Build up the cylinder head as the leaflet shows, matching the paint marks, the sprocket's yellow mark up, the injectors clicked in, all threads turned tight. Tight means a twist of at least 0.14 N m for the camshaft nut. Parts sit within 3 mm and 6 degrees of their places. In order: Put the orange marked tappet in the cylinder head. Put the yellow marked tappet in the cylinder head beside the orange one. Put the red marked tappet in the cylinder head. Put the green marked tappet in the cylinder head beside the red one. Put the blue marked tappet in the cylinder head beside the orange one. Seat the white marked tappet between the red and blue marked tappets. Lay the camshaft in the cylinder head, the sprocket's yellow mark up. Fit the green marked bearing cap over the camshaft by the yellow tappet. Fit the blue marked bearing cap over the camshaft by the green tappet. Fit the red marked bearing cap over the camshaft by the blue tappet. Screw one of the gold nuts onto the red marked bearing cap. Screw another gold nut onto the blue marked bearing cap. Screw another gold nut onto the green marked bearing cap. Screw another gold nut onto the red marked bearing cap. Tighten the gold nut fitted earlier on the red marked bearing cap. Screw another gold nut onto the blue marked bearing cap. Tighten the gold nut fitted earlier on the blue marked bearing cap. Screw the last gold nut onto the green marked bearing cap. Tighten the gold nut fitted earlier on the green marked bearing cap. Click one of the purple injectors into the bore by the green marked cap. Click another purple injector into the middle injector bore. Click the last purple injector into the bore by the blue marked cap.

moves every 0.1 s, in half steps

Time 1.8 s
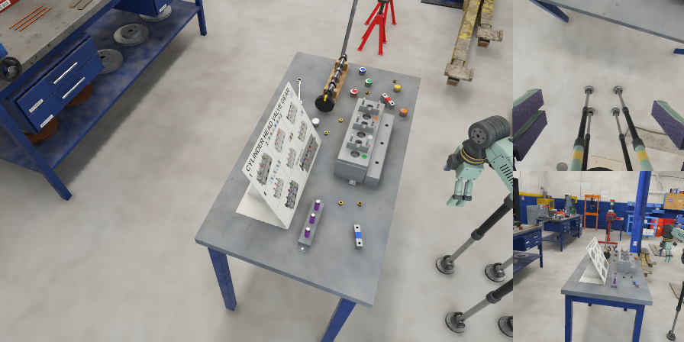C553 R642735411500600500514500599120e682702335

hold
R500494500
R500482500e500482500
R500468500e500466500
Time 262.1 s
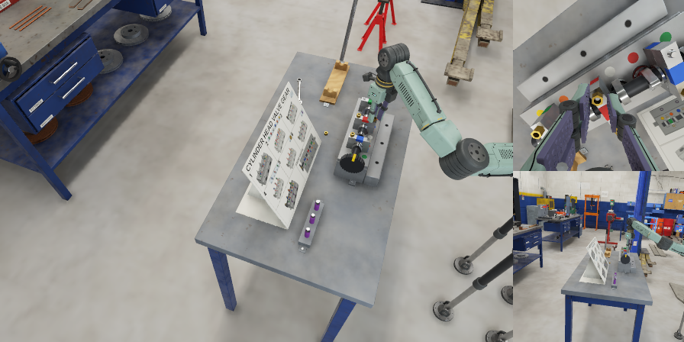C553 R599732486500600500419500441021e638701411

R498498500500408500500
R499498498500386500500e510476494
R500500498500382500500
R501500496500384500500e512476493
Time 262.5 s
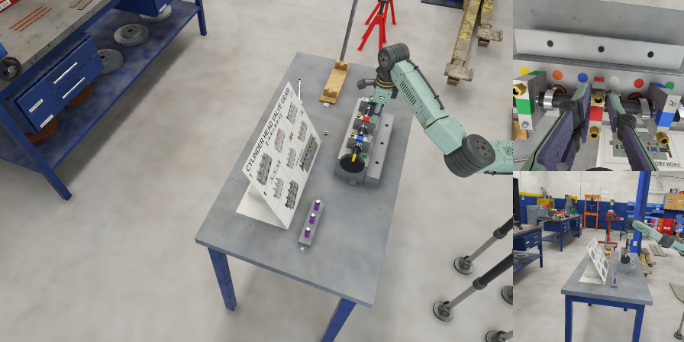C553 R599732486500600500482500402021e640697410

R501500496500386500500
R501500496500384500500e512474495
R502500499500386500500
R502500499500386502500e515470497
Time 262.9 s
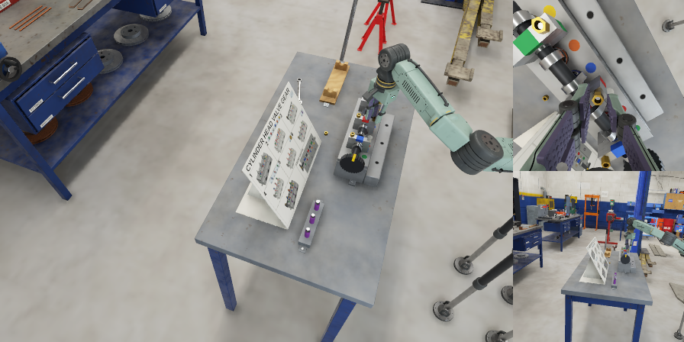C553 R599732485500600500553500415021e642692409

R502500500500382500500
R502498500502384500500e502494499
R502500500500382500500
R502502500500384500500e498504500
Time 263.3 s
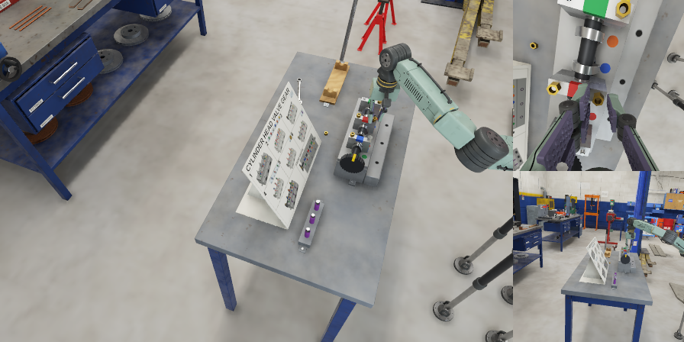C553 R599732486500600500599500486021e644689409

R502500500500386500500
R502500500500386500500e498504500
R502498500500382500500
R501500502500384500500
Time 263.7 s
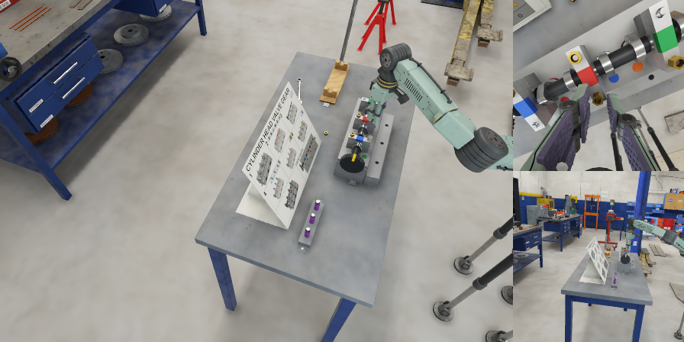C553 R600732486500600500568500573021e644689409

R500500502500384500500e500502502
R499500504502382500500
R499502504502382500500e496506501
R500500502500382500500
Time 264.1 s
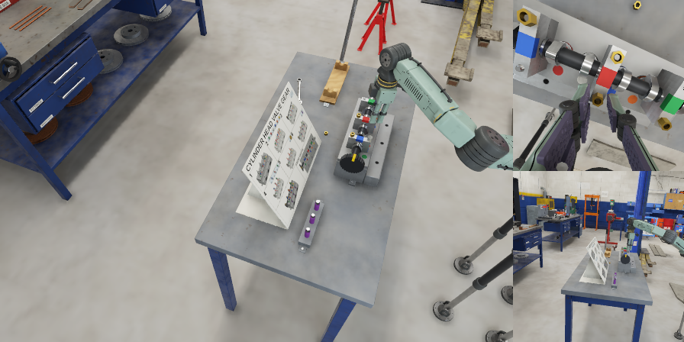C553 R600732486500600500500500600021e644689409

R500500502500386500500e497502503
R498500501500382500500
R498500501500388500486
R498498501500422500500
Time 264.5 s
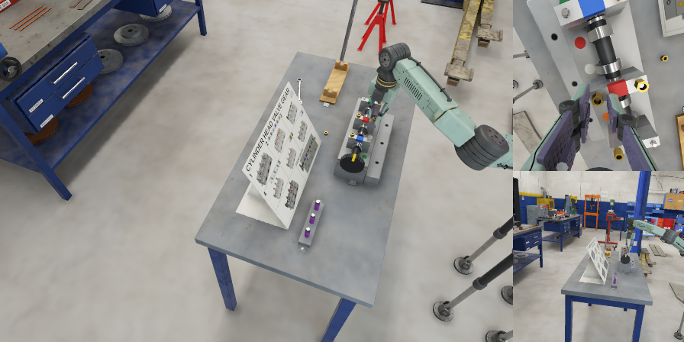C553 R599732487500600500425500566021e644688410

R500500502500460500500e498508501
R500502500500484500500
R498502501500504500500e492518498
R500502500500550500500e486528497
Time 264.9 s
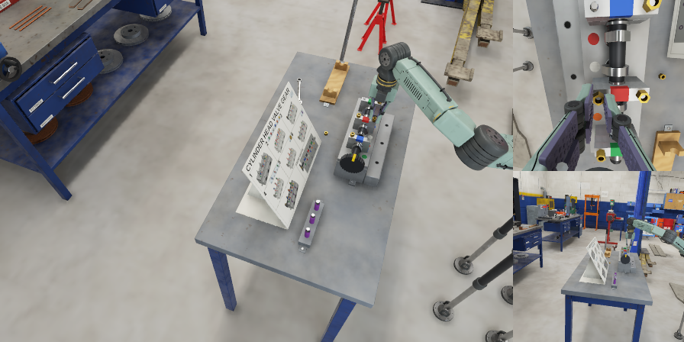C553 R600732487501600500410501543012e643689410

R500502500500594500500
R500502500500614500500e493522496
R500502500502620500500e497512495
R500502498500622500500
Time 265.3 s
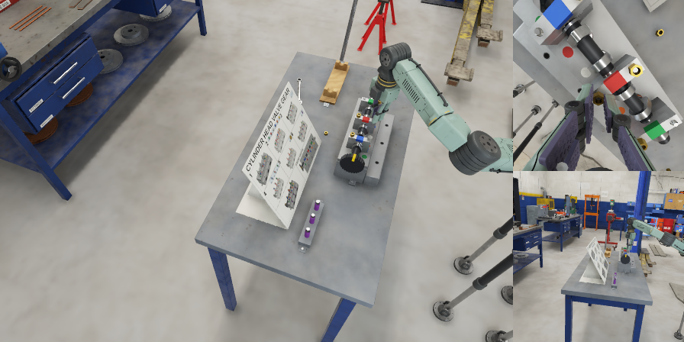C553 R600732486500600500454501589012e641694410

R500502498500620500500e490526500
R500502498500618500500
R498502500500622500500e494516501
R498502500500622500500e498508500
